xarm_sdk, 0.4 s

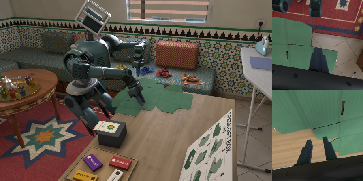R 488 -187 50, 50 2 -87, -4 100 0, 27. L 300 198 51, -2 -5 -100, 8 100 -5, 0. Base. Camera 892 -1221 725, -35 81 -47, 92 39 -2
right.set_servo_cartesian([488.0, -187.3, 49.7, 179.8, 29.8, -177.9])
right.set_gripper_position(212)
left.set_servo_cartesian([299.7, 197.9, 50.7, -177.0, -0.9, 175.2])
left.set_gripper_position(0)
base.move(0.0, 0.0, 0.0)

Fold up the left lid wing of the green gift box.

right.set_servo_cartesian([431.9, -91.1, 52.9, 179.9, 41.1, -177.4])
right.set_gripper_position(618)
left.set_servo_cartesian([359.6, 205.2, 64.1, -163.6, -13.7, 190.4])
left.set_gripper_position(3)
base.move(0.0, 0.1, 0.0)
